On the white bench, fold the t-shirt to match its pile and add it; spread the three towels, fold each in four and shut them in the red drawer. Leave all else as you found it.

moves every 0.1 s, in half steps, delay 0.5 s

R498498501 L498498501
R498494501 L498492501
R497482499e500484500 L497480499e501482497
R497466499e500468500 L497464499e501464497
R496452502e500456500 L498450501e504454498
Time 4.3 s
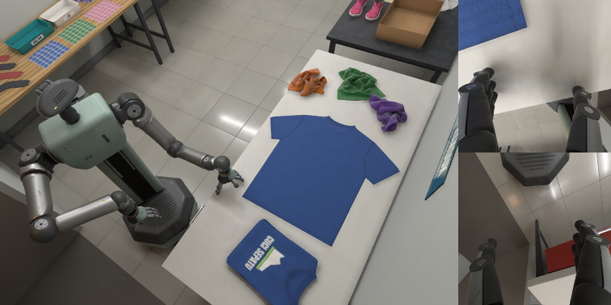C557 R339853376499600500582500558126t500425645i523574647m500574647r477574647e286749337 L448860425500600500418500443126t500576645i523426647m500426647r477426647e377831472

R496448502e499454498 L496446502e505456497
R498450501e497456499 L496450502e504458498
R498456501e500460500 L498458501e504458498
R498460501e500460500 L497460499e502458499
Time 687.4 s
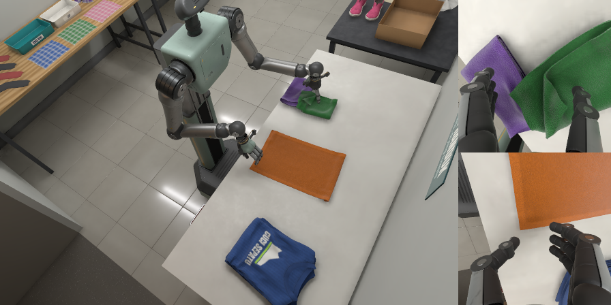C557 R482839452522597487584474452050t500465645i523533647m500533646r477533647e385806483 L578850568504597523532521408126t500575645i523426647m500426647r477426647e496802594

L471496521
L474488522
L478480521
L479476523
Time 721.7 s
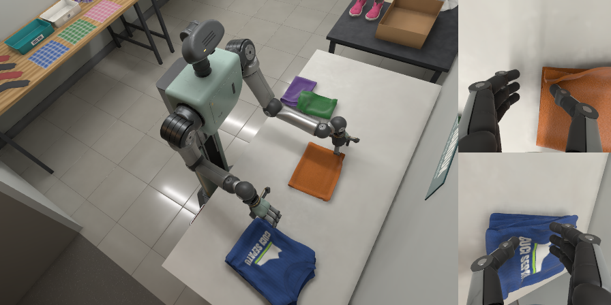C557 R498827363538590478578456456050t500465645i523533647m500533646r477533647e413807434 L602854466522598502448514416050t500535645i523467647m500467647r477467647e514799500

L530498484
L533502484
L528504485
L522500486
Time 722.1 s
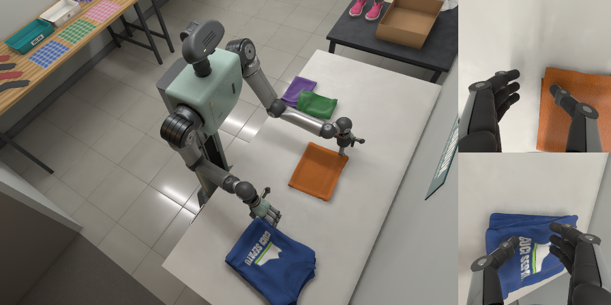C557 R498827363538590478578456456050t500465645i523533647m500533646r477533647e413807434 L608852463522598503448514416050t500535645i523467647m500467647r477467647e518796496

L515492491
L510484494
L505474497
L503468498
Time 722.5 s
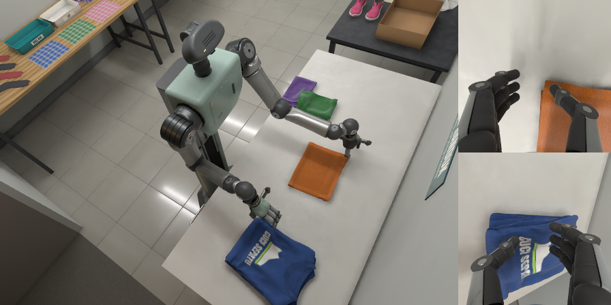C557 R498828363538590478578456456050t500465645i523533647m500533646r477533647e413807434 L615853459521598502448514416050t500535645i523467647m500467647r477467647e523791490

L502468499
L496476500497500502500
L483480503494500506500
L472482508494500506500
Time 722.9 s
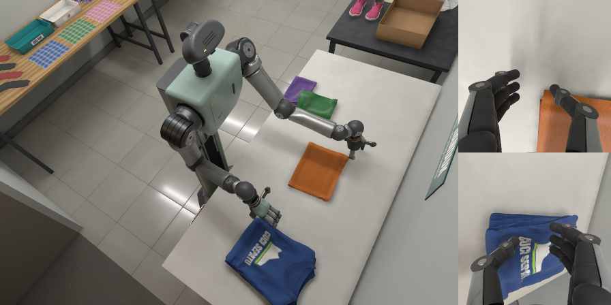C557 R498827363538590478578456456050t500465645i523533647m500533647r477533647e413807434 L618850457522598502448514416050t500535645i523467647m500467647r477467647e526789489

L462484511494500506500
L455486514494500509500
L449488513494500509500
L451492512493500507500
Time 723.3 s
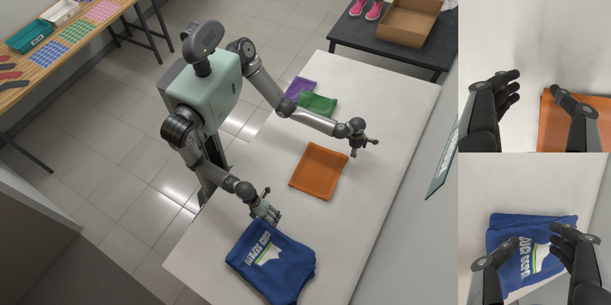C557 R498828363538590478578456456050t500465645i523533647m500533647r477533647e413807434 L618845457521598501448512416050t500535645i523467647m500467647r477467647e527789490

L454496512495500508500
L459496514495500508500
L463500513498500508500
L462504511498500508500
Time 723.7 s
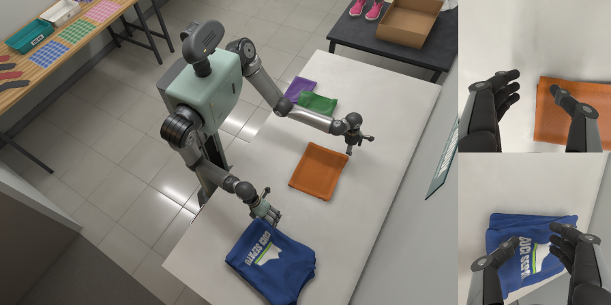C557 R498827363538590478578456456050t500465645i523533647m500533646r477533647e413807434 L610842459516599496447505415050t500535645i523467647m500467647r477467647e523793497

L465508512500500507500
L467508511500500507500
L465512512500500507500
L465514512500500507500
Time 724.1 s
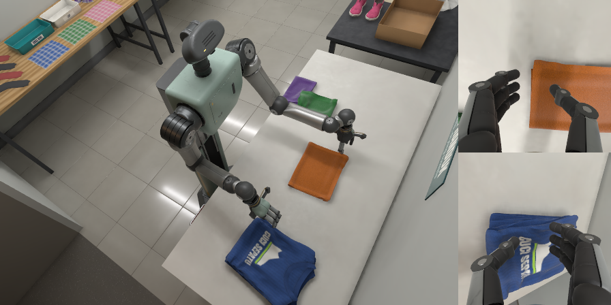C557 R498827363538590478578456456050t500465645i523533647m500533646r477533647e413807434 L599841462510599492447499415050t500535645i523467647m500467647r477467647e519797503

L466516514500500507500
L471514511499500506500
L481510507
hold
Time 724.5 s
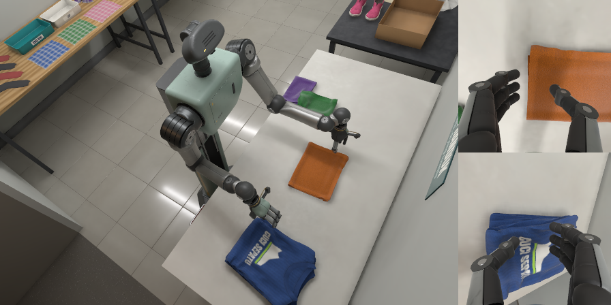C557 R498827363538590478578456456050t500465645i523533647m500533646r477533647e413807434 L593843464506600492447496415050t500535645i523467647m500467647r477467647e516799507

L498498501
hold
L498500501
L500506500499500503500
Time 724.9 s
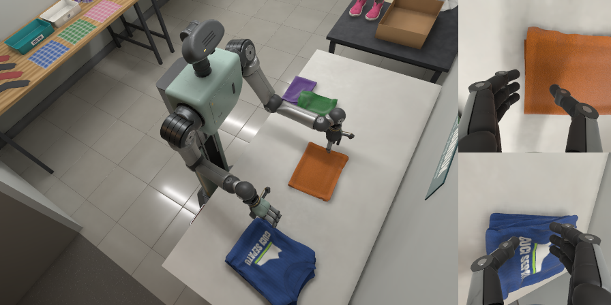C557 R498827363538590478578456456050t500465645i523533647m500533647r477533647e413807434 L587847466501600491448493415050t500535645i523467647m500467647r477467647e513801510

L500516500
L499524498500498504500
L500528500500498504500
L502528499499500506500
L502528499
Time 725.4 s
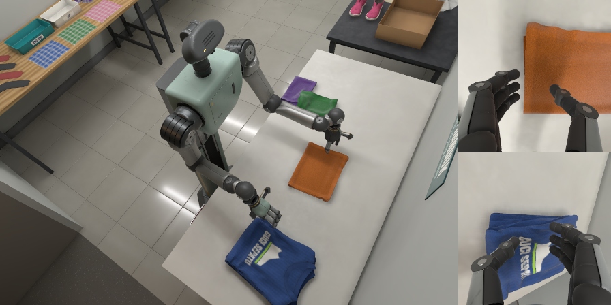C557 R498827363538590478578456456050t500465645i523533647m500533646r477533647e413807433 L586848466500600491448493415050t500535645i523467647m500467647r477467647e513801509

L502524499499498503500
L501520502499498503500
hold
L498502501
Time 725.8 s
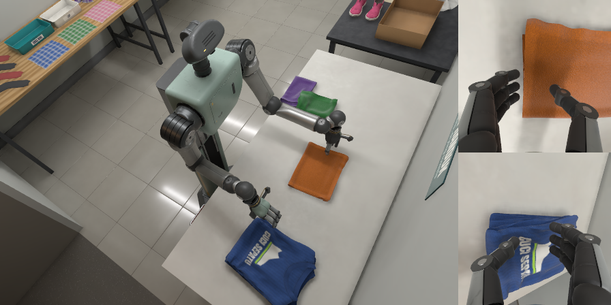C557 R498827363538590478578456456050t500465645i523533647m500533647r477533647e413807434 L587853466497600491449491415050t500535645i523467647m500467647r477467647e512801504

hold
hold
hold
hold
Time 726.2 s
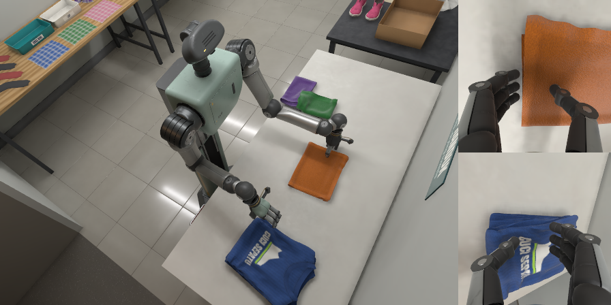C557 R498827363538590478578456456050t500465645i523533647m500533647r477533647e413807434 L587859466494599490449489414050t500535645i523467647m500467647r477467647e511800500

L498502501
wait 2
L499500498
hold
L498500501
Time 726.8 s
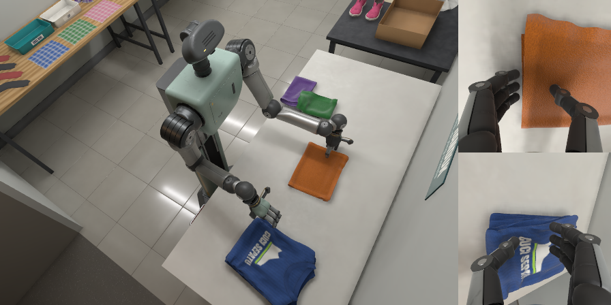C557 R498827363538590478578456456050t500465645i523533647m500533646r477533647e413807434 L587859466494599490449489414050t500535645i523467647m500467647r477467647e511800500

L498500501
hold
hold
L498498501
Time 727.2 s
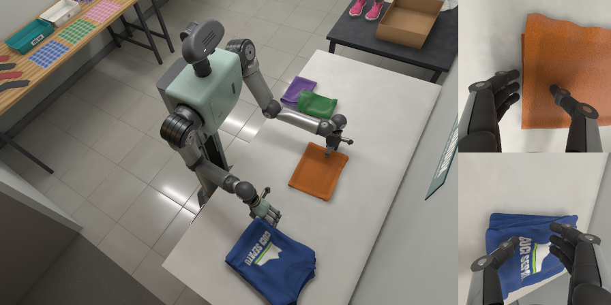C557 R498827363538590478578456456050t500465645i523533647m500533647r477533647e413807434 L587860466494599490449489414050t500535645i523467647m500467647r477467647e511800499

hold
Lt500498500i500502500m500502500r500502500
L497498499t500495500i500505500m500505500r500505500
L495498496
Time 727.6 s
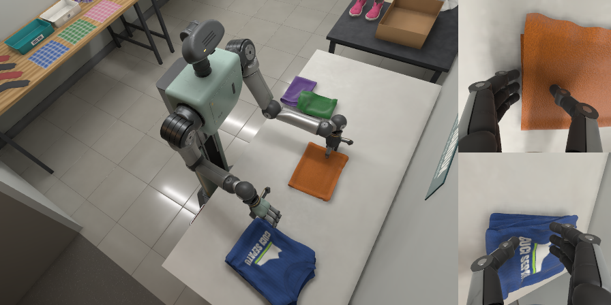C557 R498827363538590478578456456050t500465645i523533647m500533646r477533647e413807434 L587860466494599490449489414050t500535645i523467647m500467647r477467647e511800499

L494500494t500495500i500505500m500505500r500505500
L494500494t500495500i500506500m500505500r500505500
L494500494t500495500m500505500r500505500
L494500494t500495500i500506500m500505500r500505500
L494500494t500495500i500506500m500505500r500505500
L494500494t500495500i500506500m500505500r500505500
L494502494t500495500i500506500m500505500r500505500
